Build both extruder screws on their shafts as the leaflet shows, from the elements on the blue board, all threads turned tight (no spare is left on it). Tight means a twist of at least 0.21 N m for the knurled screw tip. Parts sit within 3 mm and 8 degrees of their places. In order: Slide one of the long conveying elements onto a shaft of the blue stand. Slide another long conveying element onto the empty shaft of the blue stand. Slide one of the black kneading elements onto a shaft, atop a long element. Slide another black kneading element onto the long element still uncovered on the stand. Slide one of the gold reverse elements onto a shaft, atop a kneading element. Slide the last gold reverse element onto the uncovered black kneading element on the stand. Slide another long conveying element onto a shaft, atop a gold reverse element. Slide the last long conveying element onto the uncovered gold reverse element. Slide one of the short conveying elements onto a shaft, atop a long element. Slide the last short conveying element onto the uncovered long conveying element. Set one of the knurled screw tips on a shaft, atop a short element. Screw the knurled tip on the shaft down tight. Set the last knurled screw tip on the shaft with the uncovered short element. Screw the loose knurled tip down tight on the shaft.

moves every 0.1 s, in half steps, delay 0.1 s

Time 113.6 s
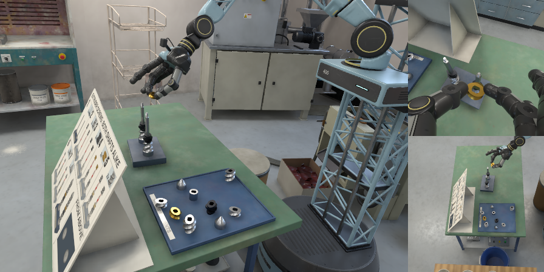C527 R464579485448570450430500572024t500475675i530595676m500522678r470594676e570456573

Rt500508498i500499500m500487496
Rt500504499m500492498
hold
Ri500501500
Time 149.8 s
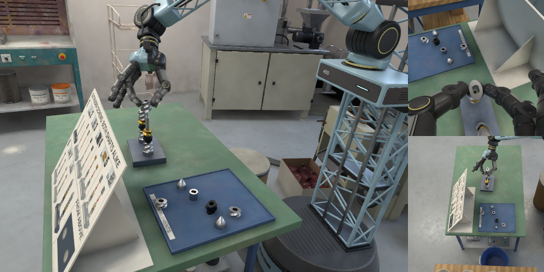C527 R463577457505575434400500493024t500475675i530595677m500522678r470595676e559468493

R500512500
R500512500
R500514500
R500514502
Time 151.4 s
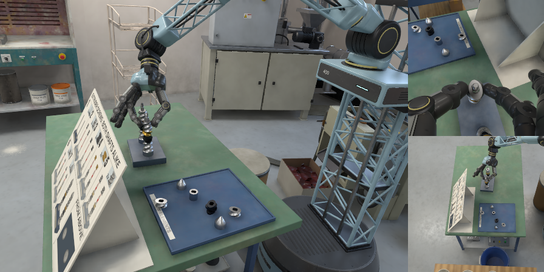C527 R462594457505574433400500493023t500475675i530595677m500521678r470595676e554478492

Rt500502499m500496499
R500500500t500499500m500501500
hold
Rt500499500m500501500
Rt500499500m500501500
Rt500497500m500503500
Rt500493500i500510495m500508500r500510495
Ri500517491m500507500r500519489
Rt500496500i500517490r500520488
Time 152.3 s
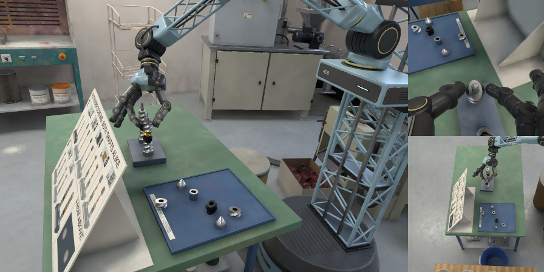C527 R462594457505575433400500493036t500469676i530600674m500528678r470600674e554478492

Ri500515490r500518488
Ri500511491r500511492
Ri500511491r500508494
Rr500505496
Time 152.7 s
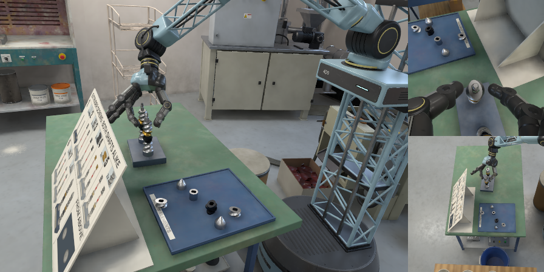C527 R462594457505575433400500493041t500467676i530618663m500531678r470620661e554478492

Ri500505496
hold
Ri500501499
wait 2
R500482500t500501500m500498500
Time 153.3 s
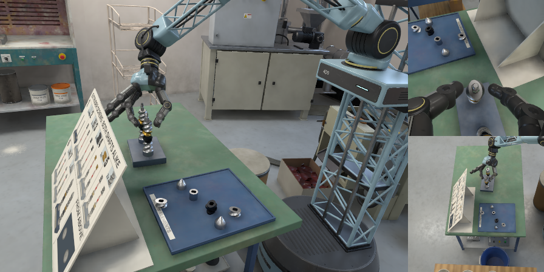C527 R462594457505575433400500493041t500467676i530624657m500531678r470625657e554478492

R502464499t500504499i500497502m500494498r500498501
R509444488500502500500t500501500i500501500m500499500r500500499
R519442474500504500500r500501499
R534460446502510500500e542444471
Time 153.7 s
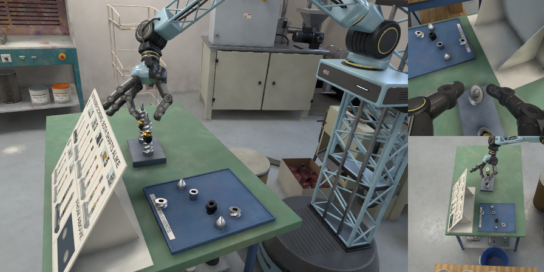C527 R464586455504574433400500494036t500468675i530623658m500528677r470623658e557474492

R549490423504516499500e552446455
R559514409506520499500e554454445
R559524409506520499500
R560526414506520501500
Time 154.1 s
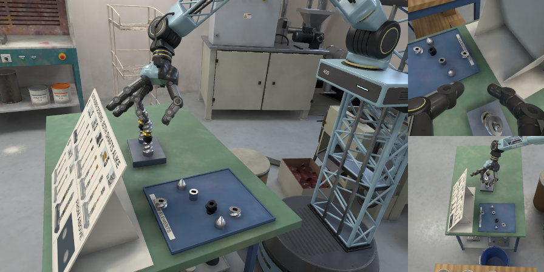C527 R473585440497576435400500505038t500468675i530625657m500530678r470625657e566463484

R563526417506522501500
R569526418504522501500
R573528421504520499500
R575528428506520499500
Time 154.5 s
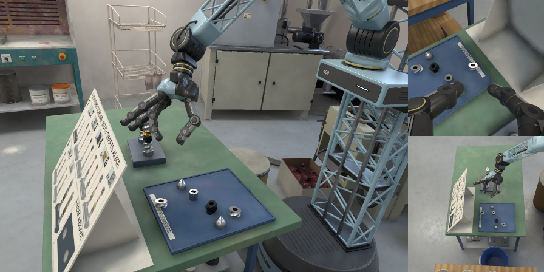C527 R486590423487578438402500520038t500468675i530625657m500530678r470625657e577457473

R580528431506520499500
R587526437506522499500
R588526443504522499500
R591528446504520499500
